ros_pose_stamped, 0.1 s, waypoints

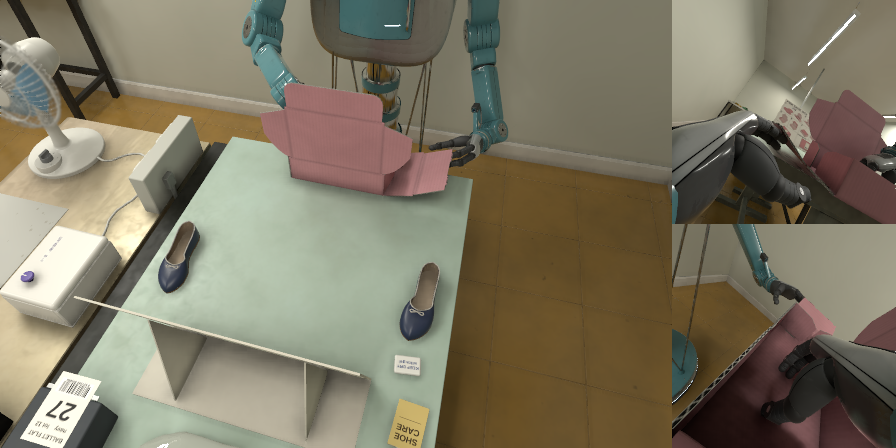R 423 -25 18, -5 1 -100, 0 100 1, 50, tips 16 14 125, 21 79 125, 4 79 125. L 346 235 16, 45 -89 -5, -84 -41 -36, 70, tips 15 -4 125, 21 -89 125, 4 -89 126. Base. Camera 1296 244 850, -60 -19 -78, -28 96 -3
right_pose: {position: {x: 0.4227, y: -0.0254, z: 0.0177}, orientation: {x: -0.002, y: -1.000, z: -0.004, w: 0.024}}
right_gripper: {position: 0.0504}
right_thumb: {thumb_x: 0.0155, thumb_y: 0.0135, thumb_z: 0.1248}
right_index: {index_x: 0.0211, index_y: 0.0794, index_z: 0.1251}
right_middle: {middle_x: 0.0039, middle_y: 0.0786, middle_z: 0.1251}
left_pose: {position: {x: 0.3457, y: 0.2346, z: 0.0155}, orientation: {x: 0.537, y: -0.485, z: 0.643, w: 0.249}}
left_gripper: {position: 0.0698}
left_thumb: {thumb_x: 0.0150, thumb_y: -0.0041, thumb_z: 0.1247}
left_index: {index_x: 0.0206, index_y: -0.0890, index_z: 0.1255}
left_middle: {middle_x: 0.0039, middle_y: -0.0888, middle_z: 0.1257}
base: {forward: 0.0000, left: 0.0000, turn_left: 0.000}

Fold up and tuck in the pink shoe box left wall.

right_pose: {position: {x: 0.4223, y: -0.0270, z: 0.0073}, orientation: {x: -0.002, y: -1.000, z: -0.005, w: 0.029}}
right_gripper: {position: 0.0492}
right_thumb: {thumb_x: 0.0137, thumb_y: 0.0172, thumb_z: 0.1248}
right_index: {index_x: 0.0211, index_y: 0.0802, index_z: 0.1252}
right_middle: {middle_x: 0.0030, middle_y: 0.0823, middle_z: 0.1261}
left_pose: {position: {x: 0.3513, y: 0.2366, z: 0.0315}, orientation: {x: 0.464, y: -0.582, z: 0.632, w: 0.216}}
left_gripper: {position: 0.0695}
left_thumb: {thumb_x: 0.0146, thumb_y: -0.0044, thumb_z: 0.1246}
left_index: {index_x: 0.0210, index_y: -0.0888, index_z: 0.1252}
left_middle: {middle_x: 0.0038, middle_y: -0.0890, middle_z: 0.1257}
base: {forward: -0.0001, left: -0.0001, turn_left: 0.000}
